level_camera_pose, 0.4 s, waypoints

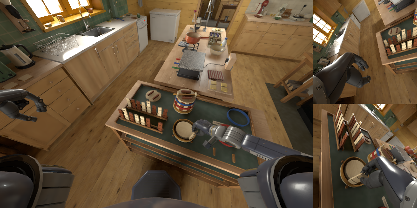R 247 618 267, -3 100 7, -47 -8 88, 5, tips 15 37 124, 23 57 125, 6 56 126, -10 43 56, -22 41 51. L -433 317 207, 0 100 0, 0 0 -100, 23, tips 15 -28 124, 24 -66 125, 6 -65 125, -10 -40 66, -21 -39 59. Base. Head 0 52. Camera 770, 0 78 62, 100 0 0
R562655317497600507453492588005t500500500i500500500m500500500r500500500l500500500 L392579302500600500500500400023t500500500i500500500m500500500r500500500l500500500 B500500500 E500500

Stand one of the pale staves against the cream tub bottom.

R561657318499600503453497588000t501511497i499494498m500494498l501499501 Li499500500l500500501
